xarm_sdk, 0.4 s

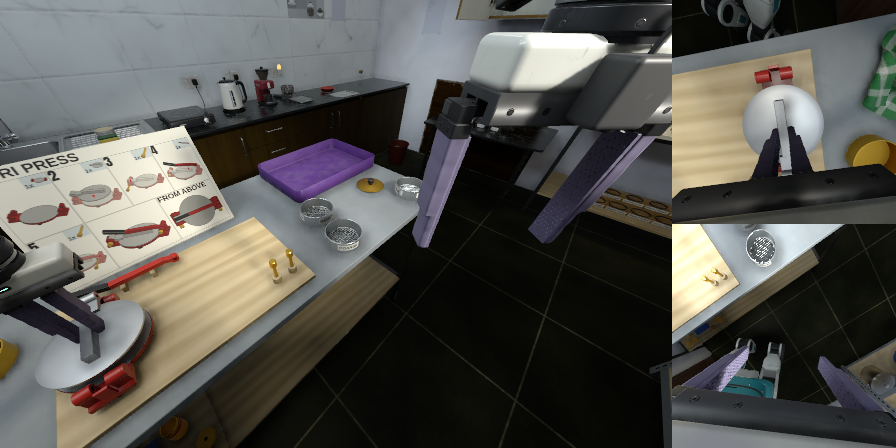R 328 -176 314, 0 0 -100, 0 -100 0, 128. L 352 430 79, 1 0 -100, -64 77 -1, 16. Base. Camera 155 -3 483, 75 -4 -66, -5 -100 0
right.set_servo_cartesian([328.2, -176.0, 314.4, -179.9, -0.1, -0.1])
right.set_gripper_position(850)
left.set_servo_cartesian([352.1, 430.3, 79.3, -179.6, 0.2, -140.5])
left.set_gripper_position(105)
base.move(0.0, 0.0, 0.0)

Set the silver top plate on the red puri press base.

right.set_servo_cartesian([327.8, -176.7, 314.4, -179.9, -0.1, -0.1])
left.set_servo_cartesian([352.1, 429.2, 74.5, -179.6, 0.2, -140.7])
left.set_gripper_position(3)
base.move(-0.1, 0.0, 0.0)
